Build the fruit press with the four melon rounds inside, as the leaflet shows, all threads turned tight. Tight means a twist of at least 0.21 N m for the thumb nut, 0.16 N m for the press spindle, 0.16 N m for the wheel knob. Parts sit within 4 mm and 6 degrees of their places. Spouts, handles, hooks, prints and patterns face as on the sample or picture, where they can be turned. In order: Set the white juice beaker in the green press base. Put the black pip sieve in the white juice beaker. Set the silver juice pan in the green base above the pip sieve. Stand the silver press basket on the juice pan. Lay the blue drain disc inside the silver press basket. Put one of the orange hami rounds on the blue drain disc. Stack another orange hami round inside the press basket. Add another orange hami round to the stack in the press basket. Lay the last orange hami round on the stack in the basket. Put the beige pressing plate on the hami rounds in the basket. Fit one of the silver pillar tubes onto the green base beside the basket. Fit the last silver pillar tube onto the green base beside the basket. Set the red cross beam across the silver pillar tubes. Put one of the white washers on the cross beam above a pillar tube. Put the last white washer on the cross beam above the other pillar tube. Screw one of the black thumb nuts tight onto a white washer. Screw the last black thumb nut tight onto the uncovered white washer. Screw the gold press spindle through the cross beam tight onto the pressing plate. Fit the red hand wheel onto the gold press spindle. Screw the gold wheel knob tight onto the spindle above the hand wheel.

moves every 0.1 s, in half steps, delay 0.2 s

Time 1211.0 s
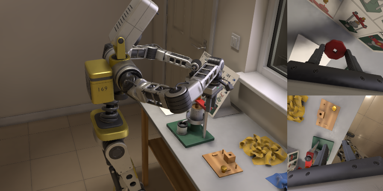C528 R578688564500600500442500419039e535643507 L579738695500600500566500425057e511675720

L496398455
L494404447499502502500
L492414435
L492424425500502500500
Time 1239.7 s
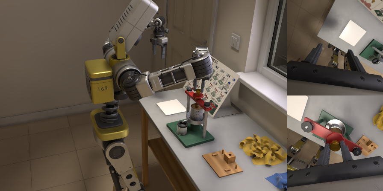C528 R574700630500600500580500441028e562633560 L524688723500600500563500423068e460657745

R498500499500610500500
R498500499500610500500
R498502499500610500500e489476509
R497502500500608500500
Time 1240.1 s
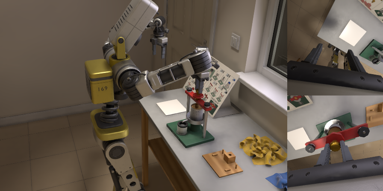C528 R574700630500600500499500400028e560628561 L524688723500600500563500423068e460657745

R497502500502610501500
R497502500502610501500
R497502500500610500500e482472514
R497502500500610500500
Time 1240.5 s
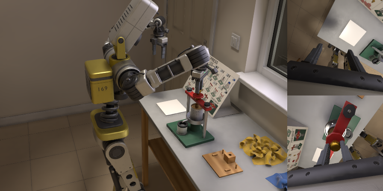C528 R574700630500600500426500433028e557623563 L524688723500600500563500423068e460657745

R497502500500602500510
R497500500500562500509
R500500500500522500500
hold
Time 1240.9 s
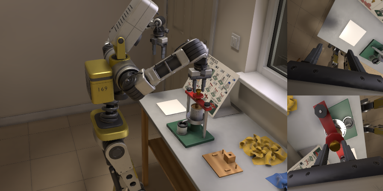C528 R574700630500600500401500485038e554618566 L524688723500600500563500423068e460657745

R502500501500492500500
R500500500500452500500
R500500500500412500500
R500500500500396500500
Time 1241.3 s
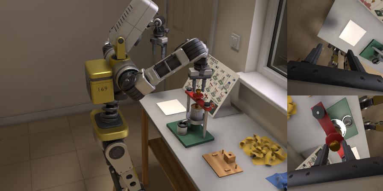C528 R574700630500600500407500463037e554619566 L524688723500600500563500423068e460657745

R502500501500392500500
R500500500500392500500
R500500500500392500500e511520488
R500500500500392500500
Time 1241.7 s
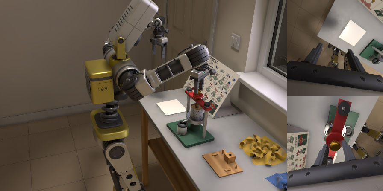C528 R574700630500600500463500407037e558625563 L524688723500600500563500423068e460657745

R500500500500392500500
R500500500500392500500
R500500500500390500500e507518493
R500502500500390500500
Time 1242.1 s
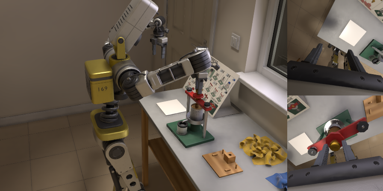C528 R574700630500600500534500406037e560630561 L524688723500600500563500423068e460657745

R500500500500392500500
R500500500502392501500
R500500500500392500500e505514496
R500500500500392500500
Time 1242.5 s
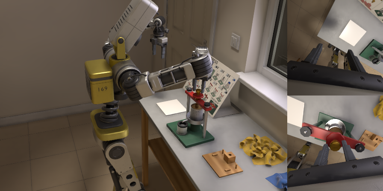C528 R574700630500600500596500471037e562634559 L524688723500600500563500423068e460657745

R499500502500392500500
R500502500500392500500
R501500498500392500500e504512498
R500500500500392500500
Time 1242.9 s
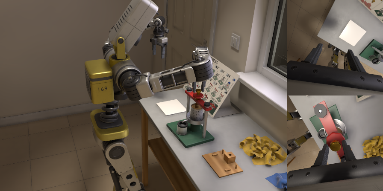C528 R574700630500600500586500550037e563638559 L524688723500600500563500423068e460657745

R500500500500392500500
R500500500500390500500
R500500500500390500500e503510500
R500500500500392500500
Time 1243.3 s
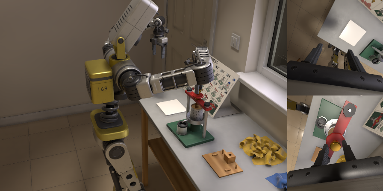C528 R574700630500600500532500595037e564641558 L524688723500600500563500423068e460657745

R500500500500392500500
R500500500500392500500
R500500500500400500500
R500500500498438499500e500500503
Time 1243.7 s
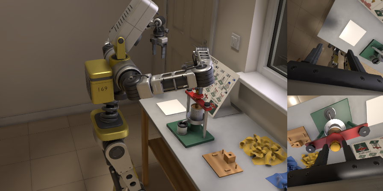C528 R574700630500600500452500588037e565644558 L524688723500600500563500423068e460657745

R500500500500478500500
hold
R500502500500500500500
R500502500500500500463
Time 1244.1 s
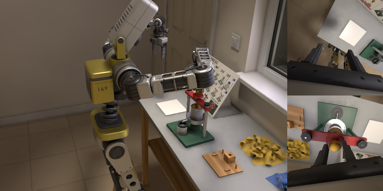C528 R574700630500600500429500571037e565644558 L524688723500600500563500423068e460657745

hold
hold
hold
R500500500500508500500
R500500500500546500500
